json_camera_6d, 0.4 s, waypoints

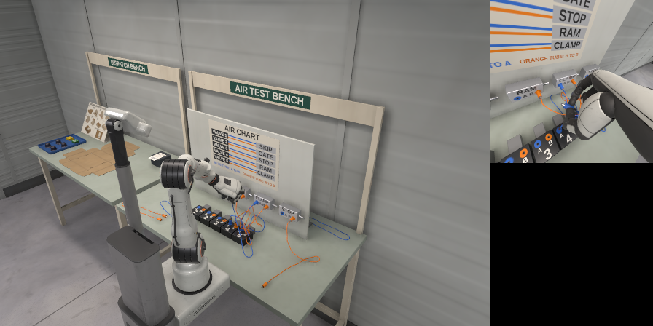R -70 189 1793, 1 67 74, 100 -1 -1, 0, tips 27 54 155, 29 82 157, 9 65 89, -14 61 79, -32 59 72. Base. Camera 2063, -2 -89 -46
{"arm": {"position": [-0.070, 0.189, 1.793], "rotation": [-0.001, -0.743, 0.669, 1.000, -0.010, -0.010], "gripper": 0.000, "thumb": [0.027, 0.054, 0.155], "index": [0.029, 0.082, 0.157], "middle": [0.009, 0.065, 0.089], "ring": [-0.014, 0.061, 0.079], "little": [-0.032, 0.059, 0.072]}, "base": [0.000, 0.000, 0.000]}

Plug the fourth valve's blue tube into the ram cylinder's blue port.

{"arm": {"position": [-0.094, 0.184, 1.833], "rotation": [0.266, -0.726, 0.634, 0.957, 0.120, -0.264], "gripper": 0.000, "thumb": [0.030, 0.074, 0.143], "index": [0.030, 0.060, 0.144], "middle": [0.009, 0.065, 0.089], "ring": [-0.015, 0.062, 0.079], "little": [-0.031, 0.060, 0.071]}, "base": [0.000, 0.000, 0.000]}
